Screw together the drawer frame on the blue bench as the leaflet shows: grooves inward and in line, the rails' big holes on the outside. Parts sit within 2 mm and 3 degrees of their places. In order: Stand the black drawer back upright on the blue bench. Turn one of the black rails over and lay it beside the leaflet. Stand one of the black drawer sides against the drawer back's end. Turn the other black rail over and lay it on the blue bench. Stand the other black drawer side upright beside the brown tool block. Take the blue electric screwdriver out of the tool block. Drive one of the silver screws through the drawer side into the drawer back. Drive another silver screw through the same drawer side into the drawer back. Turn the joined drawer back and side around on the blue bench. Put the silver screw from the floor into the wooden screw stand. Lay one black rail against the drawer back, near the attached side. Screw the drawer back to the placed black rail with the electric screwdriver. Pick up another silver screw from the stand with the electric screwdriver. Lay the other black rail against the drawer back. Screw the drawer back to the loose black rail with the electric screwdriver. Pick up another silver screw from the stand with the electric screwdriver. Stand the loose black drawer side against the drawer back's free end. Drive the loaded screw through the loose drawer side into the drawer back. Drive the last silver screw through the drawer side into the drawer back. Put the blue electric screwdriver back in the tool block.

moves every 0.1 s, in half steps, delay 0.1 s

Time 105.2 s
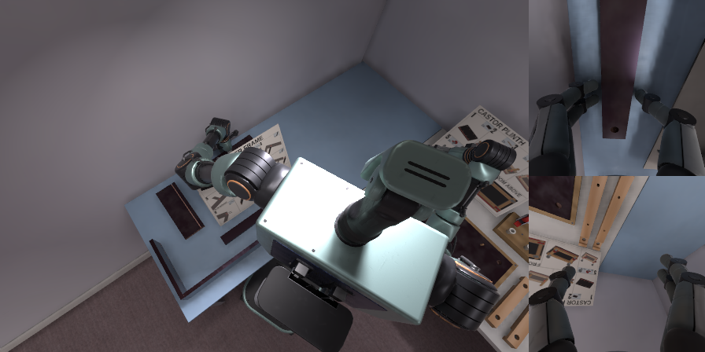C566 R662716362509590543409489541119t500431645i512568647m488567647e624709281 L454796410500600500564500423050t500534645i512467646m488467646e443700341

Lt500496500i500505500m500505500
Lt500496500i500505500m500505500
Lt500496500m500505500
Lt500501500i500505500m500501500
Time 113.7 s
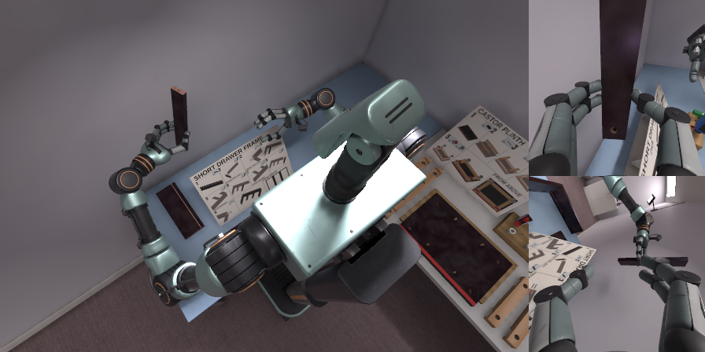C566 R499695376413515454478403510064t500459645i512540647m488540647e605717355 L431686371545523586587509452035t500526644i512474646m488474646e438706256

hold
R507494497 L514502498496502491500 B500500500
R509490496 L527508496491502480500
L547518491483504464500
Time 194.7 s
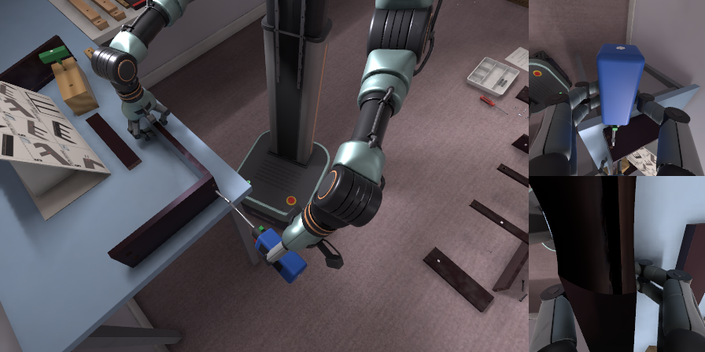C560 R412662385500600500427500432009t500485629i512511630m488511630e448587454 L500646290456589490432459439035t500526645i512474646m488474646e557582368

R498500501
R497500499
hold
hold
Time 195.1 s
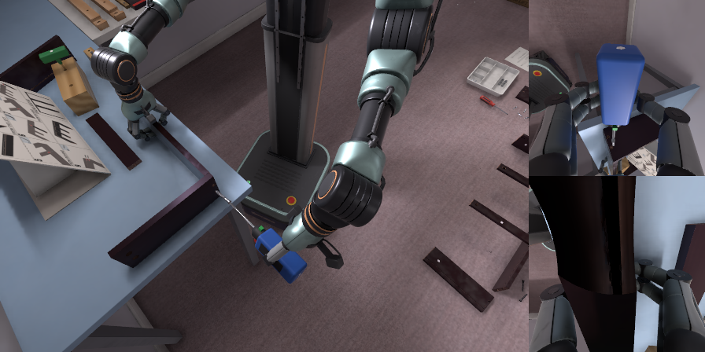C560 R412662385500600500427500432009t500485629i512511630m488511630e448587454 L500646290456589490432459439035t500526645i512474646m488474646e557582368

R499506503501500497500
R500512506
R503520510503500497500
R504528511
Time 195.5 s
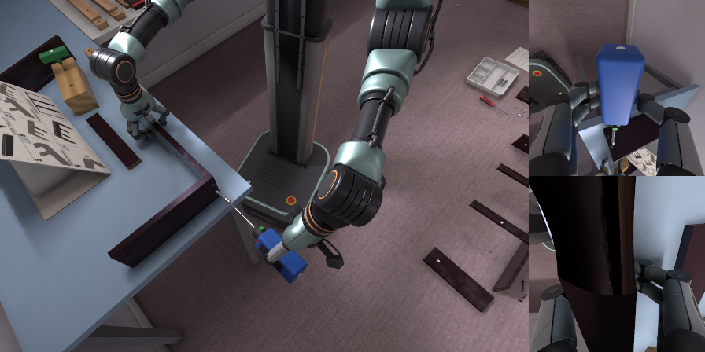C560 R412662385500600500427501432009t500485629i512511630m488511630e447587453 L500646290456589490432459439035t500526645i512474646m488474646e557582368

R504532513
R507538515505500496500
hold
hold
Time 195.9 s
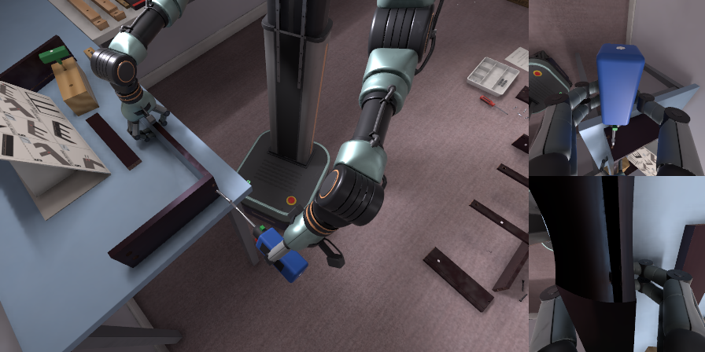C560 R412662385500600500427500431009t500485628i512511630m488512630e447587453 L500646290455589490432459439035t500526645i512474646m488474646e556582368

hold
L494496502
L494496506
L492498509501500502500
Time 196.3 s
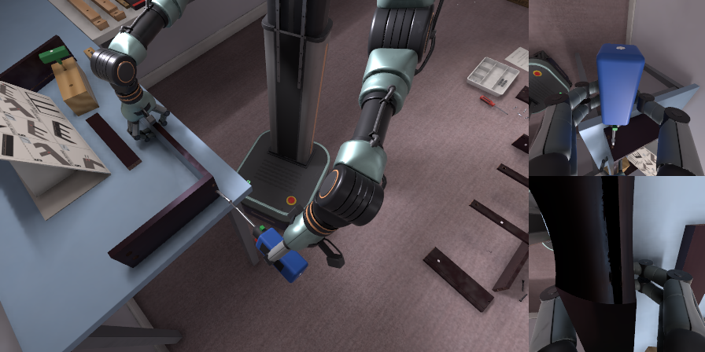C560 R412662385500600500427500431009t500485628i512511630m488512630e447587453 L500646290455589490432459439035t500526645i512474646m488474646e556582368

L493500511499500503500
L493500511499500503500
L492498513
L489496510501500502500
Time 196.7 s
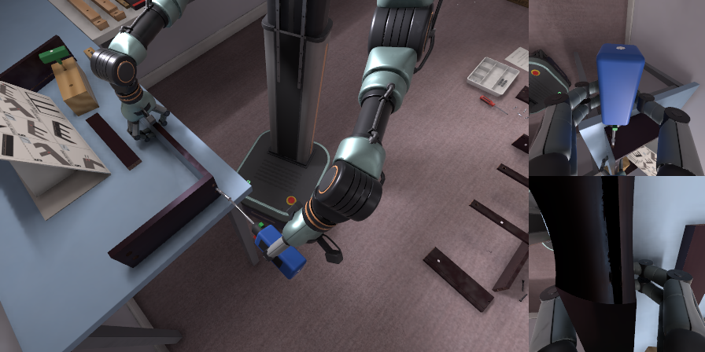C560 R412662385500600500427500431009t500485628i512511630m488512630e447587453 L500646292454588489433458439035t500526645i512474646m488474646e557583370

L489498510
L488500508
L488500508
L484502509500500500500
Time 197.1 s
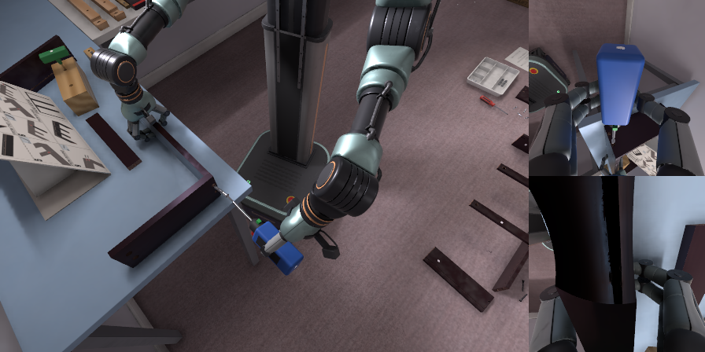C560 R412662385500600500427500431009t500485628i512511630m488512630e447587453 L498646294453588489433457439035t500526645i512474646m488474646e557583372

R496502501500500500500 L496496501
L497494503
hold
hold
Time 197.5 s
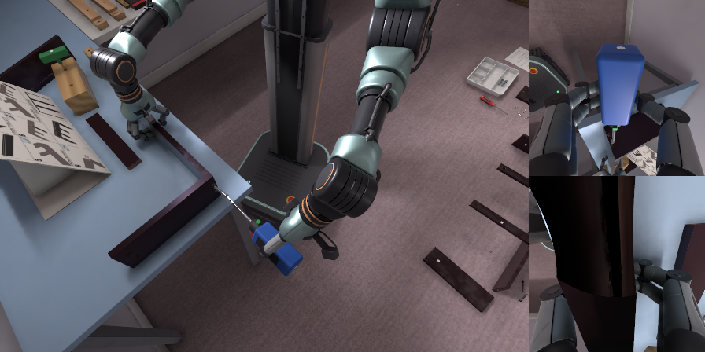C560 R411662384500600500427500431009t500485629i512511630m488511630e447588454 L498647293453588489434457439035t500527645i512474646m488474646e557583372

hold
hold
R503510503 L501496504
R504518505501500497500 L503496501
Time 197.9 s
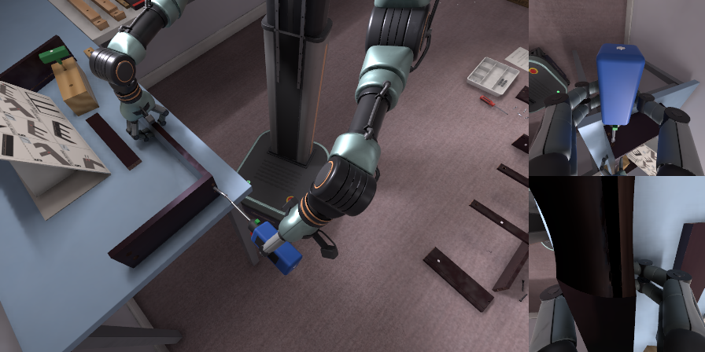C560 R411662385500600500427500431009t500485629i512511630m488511630e447587453 L498646294453588489433457439035t500527645i512474646m488474646e557583372

R505524509503500497500 L505496496
R506530511 L508498491
R506532513 L505498490
L503498495
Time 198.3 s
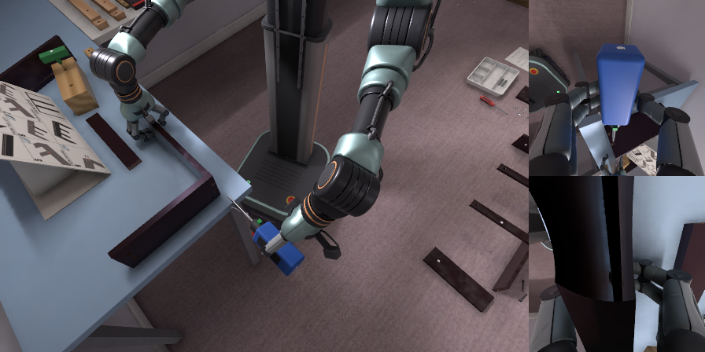C560 R411662385500600500427500431009t500485629i512511630m488511630e447587453 L499646293453588489434457439035t500527645i512474646m488474646e558583371

L499498498
hold
hold
hold
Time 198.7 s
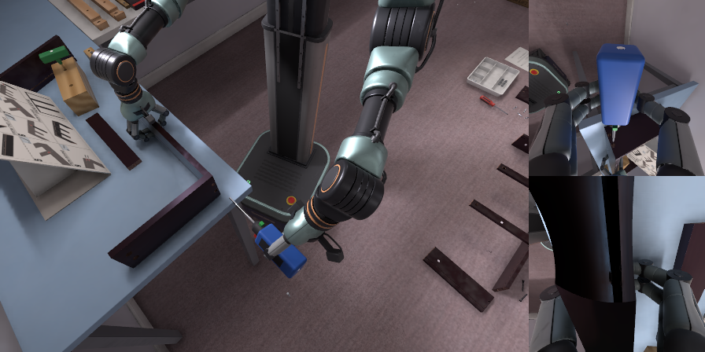C560 R411662385500600500427500431009t500485628i512511630m488511630e447587453 L500646292453588489434457439035t500527645i512474646m488474646e558583371

hold
hold
L493496498
hold
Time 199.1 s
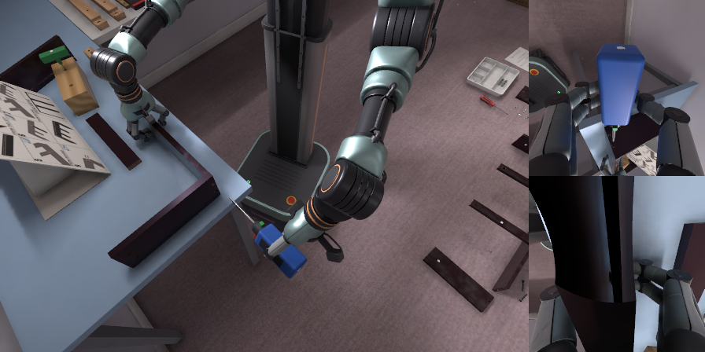C560 R411662385500600500427500431009t500485628i512511630m488511630e447587453 L500646292453588489434457439035t500527645i512474646m488474646e558583371

hold
L496498501
hold
hold
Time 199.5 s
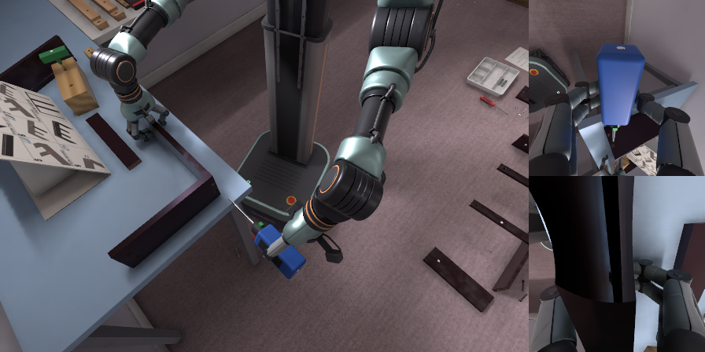C560 R411662385500600500427500431009t500485628i512511630m488511630e447587453 L499646292453588489434457439035t500527645i512474646m488474646e557582370

hold
hold
hold
hold
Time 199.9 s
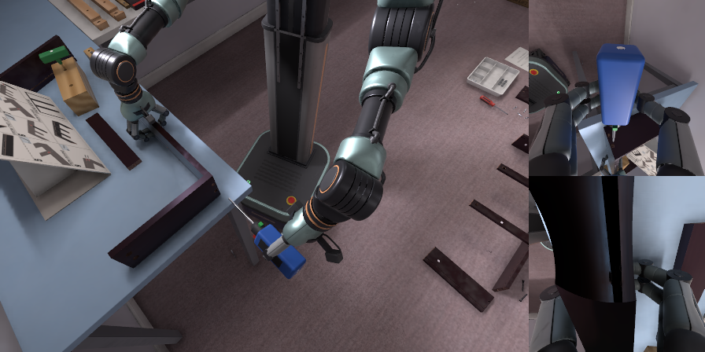C560 R411662385500600500427500431009t500485628i512511630m488511630e447587453 L499646292453588489434457439035t500527645i512474646m488474646e557582370

hold
hold
hold
hold
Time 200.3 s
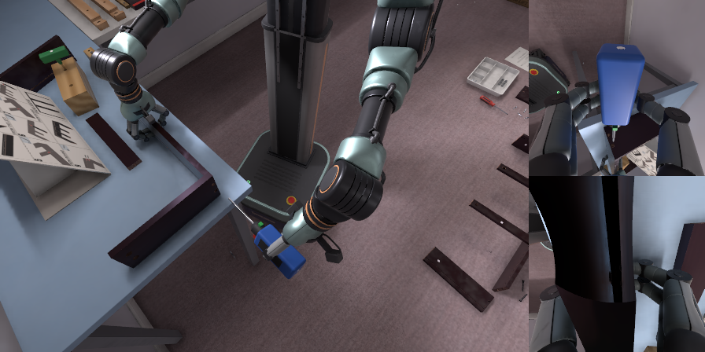C560 R411662385500600500427500431009t500485628i512511630m488511630e447587453 L499646292453588489434457439035t500527645i512474646m488474646e557582370

hold
hold
R505526509t500518489i500484492m500485492
R504520507t500506497i500494498m500494498
R501514504t500499500i500500501m500501500
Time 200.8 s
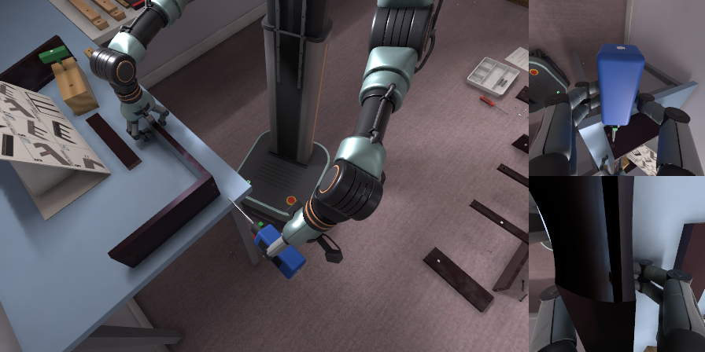C560 R411662385500600500427500431009t500485629i512511630m488511630e447587453 L499646292453588489434457439035t500527645i512474646m488474646e557583370

R501510502501500497500t500498500i500502500m500502500
R500504500500500500500t500497500i500503500m500503500
R500500500t500496500i500504500m500504500
Rt500489500i500513500m500512500
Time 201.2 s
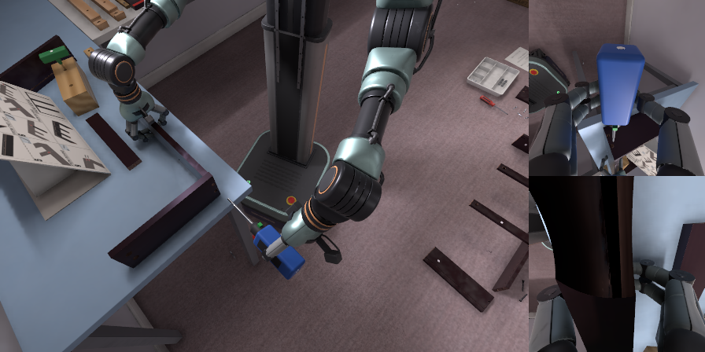C560 R411662384500600500427500431014t500482629i512513630m488514630e447587453 L499646292453588489433457439035t500527645i512474646m488474646e557583370

Rt500487501m500512500
Rt500493501
Rt500499500
Rt500502500
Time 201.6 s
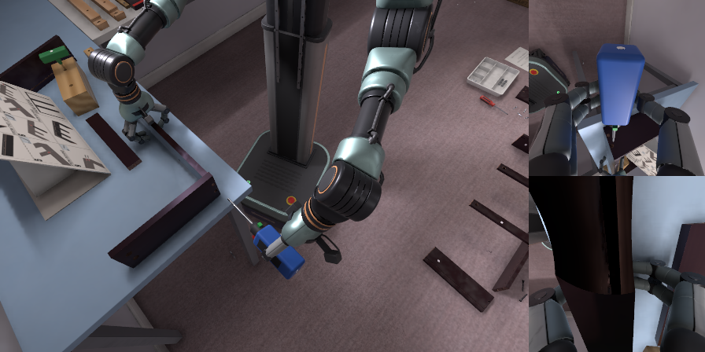C560 R411662384500600500427500431037t500471630i512525630m488525630e447587453 L499646292453588489433457439035t500527645i512474646m488474646e558583371

hold
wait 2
R500488500 L506494498
R503470501 L512488492
R502444499 L520482483
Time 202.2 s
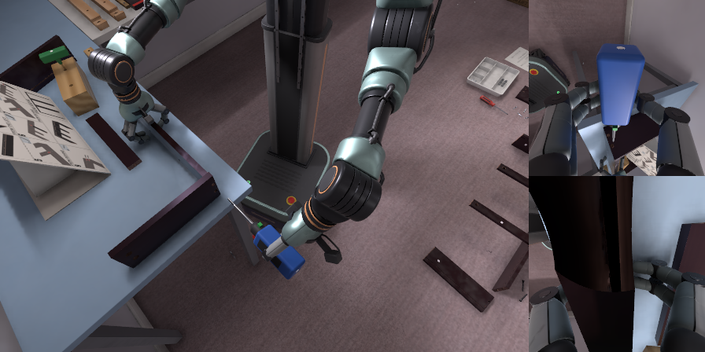C560 R411661384500600501427501431036t500473630i512526630m488526630e447587453 L499646292453588489433457439035t500527645i512474646m488474646e558583370

R501424502 L526480477
R501412502 L524482482
R502410506500496500500t500505500i500496500m500496500 L517486488
R506418511496484499500i500495500m500490500 L507490496
